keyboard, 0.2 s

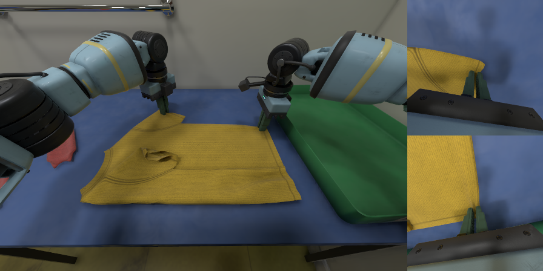R 193 317 362, 0 100 0, 0 0 100, 7. L -146 317 450, -1 100 0, 54 1 84, 6. Base. Head 0 45. Camera 332, 0 71 71, 100 0 0

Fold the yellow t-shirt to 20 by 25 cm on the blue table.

R> s4 x2 L> a2 s3 x1
